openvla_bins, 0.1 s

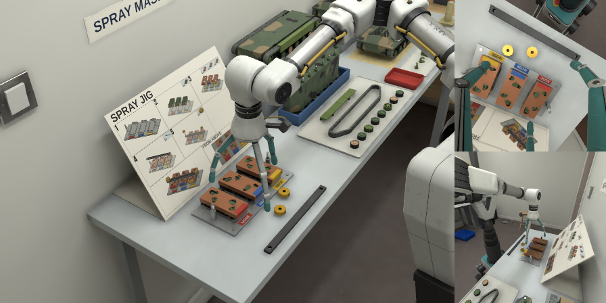R 58 73 1293, 5 79 61, -64 50 -59, 175, tips 0 -96 199, 84 48 199, -83 48 199. Base. Camera 1745, -5 -79 -61

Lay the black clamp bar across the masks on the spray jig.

133 127 128 128 128 128 255 128 128 128 128 128 128 128 128 128 128 128 128
